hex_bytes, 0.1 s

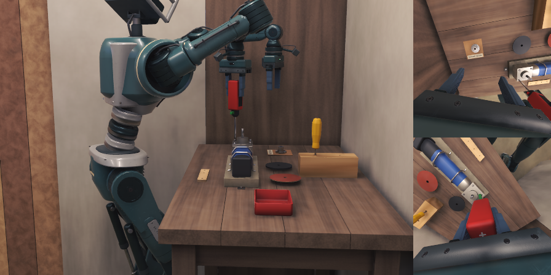R 103 180 1842, 1 100 1, -82 0 57, 42. L 263 169 2001, 1 100 0, -45 0 -89, 78. Base. Camera 448, 0 18 98, 100 0 0

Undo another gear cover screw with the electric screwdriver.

8078007BE800800800B5E8008008008008008004A0800800800
